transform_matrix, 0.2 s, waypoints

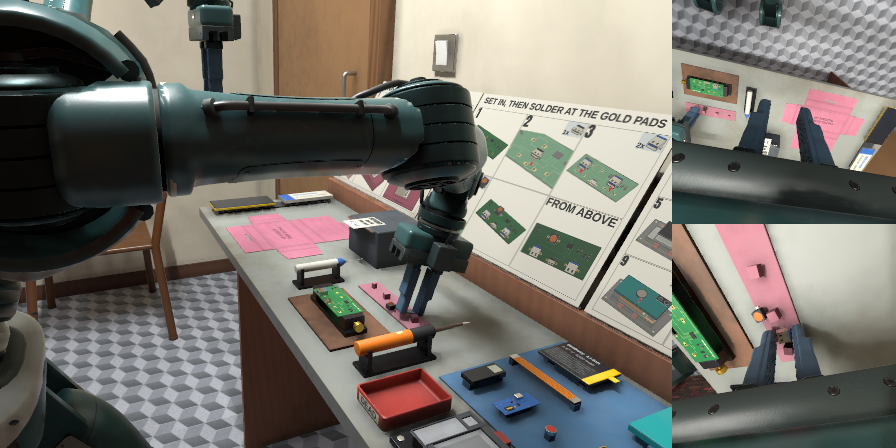R 503 -28 22, -27 3 -96, 95 -14 -27, 19. L 270 226 328, 0 0 -100, 0 100 0, 29. Base. Camera 94 -622 388, 40 86 -32, 91 -42 2
right matrix: 0.142 0.952 -0.272 0.503 0.990 -0.138 0.032 -0.028 -0.007 -0.274 -0.962 0.022; gripper: 0.019
left matrix: -1.000 0.000 0.000 0.270 0.000 1.000 0.000 0.226 0.000 0.000 -1.000 0.328; gripper: 0.029
base: 0.000 0.000 0.000

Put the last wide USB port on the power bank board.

right matrix: 0.142 0.951 -0.274 0.503 0.990 -0.136 0.040 -0.028 0.001 -0.277 -0.961 0.022; gripper: 0.016
left matrix: -1.000 0.000 -0.001 0.270 0.000 1.000 -0.001 0.226 0.001 -0.001 -1.000 0.328
